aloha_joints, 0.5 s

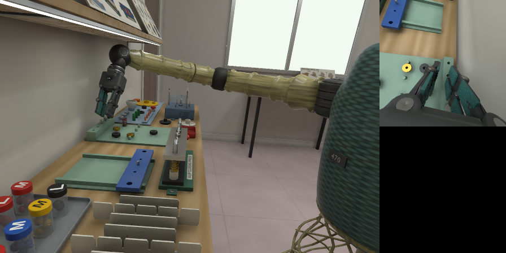R joints 89 56 101 83 -68 -78 -49, 860 -336 95, 14 52 -84, 97 -25 0, 23. Torso joints 445. Base. Camera 616 493 315, -8 -95 -30, -100 6 7
[1.548, 0.984, 1.760, 1.453, -1.178, -1.355, -0.861, 0.20, 0.445, 0.000, 0.000, 0.000]

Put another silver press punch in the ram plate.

[1.566, 0.943, 1.729, 1.369, -1.228, -1.394, -0.870, 0.20, 0.445, 0.000, 0.000, 0.000]
